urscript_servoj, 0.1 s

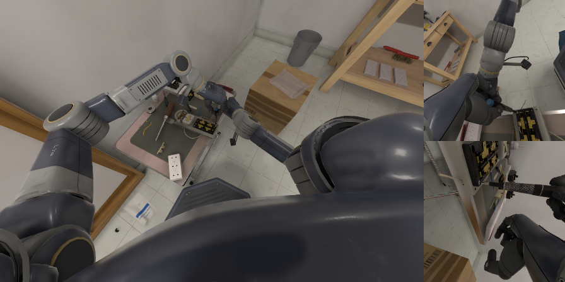R joints 93 35 -118 112 -18 -49 -9, 490 -269 522, 52 -62 -59, 77 64 0, 13, tips 18 27 106, 18 67 108, 7 44 74, -10 40 66, -21 39 59. L joints 1 76 -80 65 104 -67 -58, 438 -151 604, 2 -6 -100, 41 91 -5, 5, tips 17 -37 124, 23 -56 125, 5 -57 125, -10 -43 56, -22 -42 51. Torso joints 243. Camera 91 -20 1083, 42 -14 -90, -31 -95 0
servoj([1.6194, 0.6140, -2.0677, 1.9547, -0.3120, -0.8547, -0.1514]) # right
rq_move(220) # right
set_thumb([0.018, 0.027, 0.106]) # right
set_index([0.018, 0.067, 0.108]) # right
set_middle([0.007, 0.044, 0.074]) # right
set_ring([-0.010, 0.040, 0.066]) # right
set_little([-0.021, 0.039, 0.059]) # right
servoj([0.0125, 1.3221, -1.3950, 1.1313, 1.8129, -1.1727, -1.0130]) # left
rq_move(243) # left
set_thumb([0.017, -0.037, 0.124]) # left
set_index([0.023, -0.056, 0.125]) # left
set_middle([0.005, -0.057, 0.125]) # left
set_ring([-0.010, -0.043, 0.056]) # left
set_little([-0.022, -0.042, 0.051]) # left
set_torso([0.243])

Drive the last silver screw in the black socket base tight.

set_ring([-0.010, 0.041, 0.066]) # right
servoj([-0.0567, 1.3245, -1.3544, 0.9997, 1.8745, -1.3097, -1.2392]) # left
rq_move(255) # left
set_thumb([0.014, -0.051, 0.119]) # left
set_index([0.022, -0.048, 0.122]) # left
set_middle([0.006, -0.050, 0.122]) # left
set_ring([-0.011, -0.043, 0.056]) # left
set_little([-0.021, -0.041, 0.051]) # left
